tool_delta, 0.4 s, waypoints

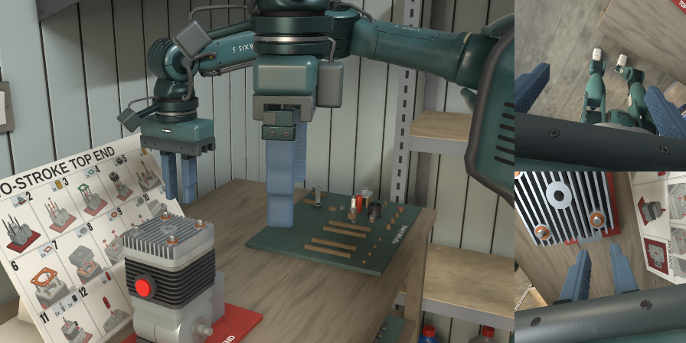R -123 282 808, 0 100 1, -87 0 50, 23. L 28 158 464, 0 100 0, 16 0 99, 110. Base. Camera 516, 0 29 96, 100 0 0

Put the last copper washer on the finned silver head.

R336477504500501495500 L500501500500500500500 B500500500
